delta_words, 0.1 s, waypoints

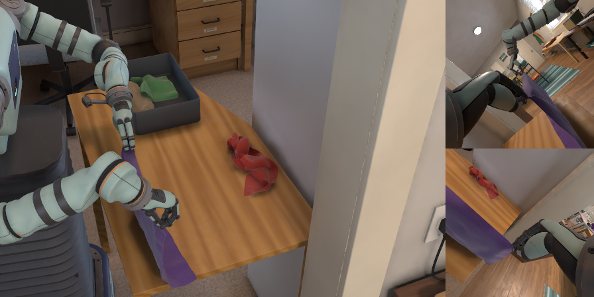R -129 848 806, -8 99 6, 93 5 37, 0, tips 12 38 102, 17 44 105, 4 42 103. L -230 849 1056, 19 85 -49, -32 53 79, 0, tips 13 -39 102, 17 -45 104, 4 -44 104. Base. Camera 1877, 0 63 78, 100 0 0

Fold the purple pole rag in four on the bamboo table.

R left 22 down 18 near 9 tipaway 1 tipright 3t503513494i500487494m500498499 L left 23 down 18 near 8 tipnear 3 tipright 1t502488494i499510496m500503498
